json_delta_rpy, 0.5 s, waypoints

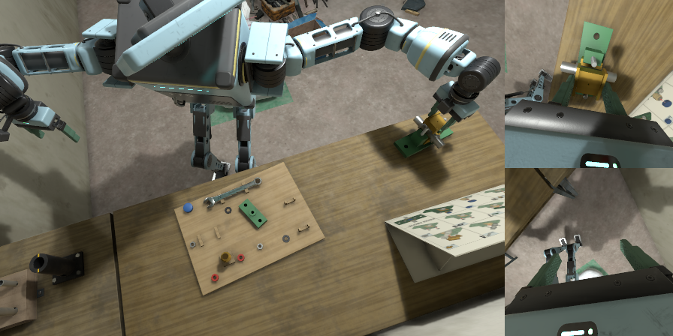R 353 -355 247, 0 0 -100, 0 -100 0, 110. L 86 803 122, 1 0 -100, 82 58 0, 51. Base. Camera 705 358 973, -40 -14 -91, -16 98 -8

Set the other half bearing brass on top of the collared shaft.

{"right": {"position": {"x": 0.0, "y": -0.3, "z": 0.0}, "rotation": {"roll": 0.0, "pitch": 0.3, "yaw": 0.0}}, "left": {"position": {"x": 1.8, "y": 0.1, "z": -18.2}, "rotation": {"roll": 0.0, "pitch": -0.1, "yaw": -0.1}, "grip": 0.38}, "base": {"forward": -0.1, "left": -0.2, "turn_left": 0.0}}
